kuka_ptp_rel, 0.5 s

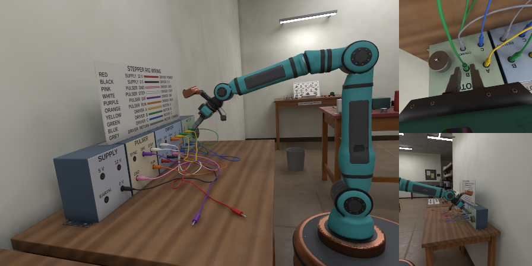R joints -16 -6 110 2 30 -3, 724 199 128, 68 22 -70, -31 95 0, 22. Camera 3 1161 310, 58 -80 -18, -81 -57 -9

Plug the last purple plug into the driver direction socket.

PTP_REL {A1 -10.03, A2 -3.14, A3 1.90, A4 -2.68, A5 2.93, A6 3.58}
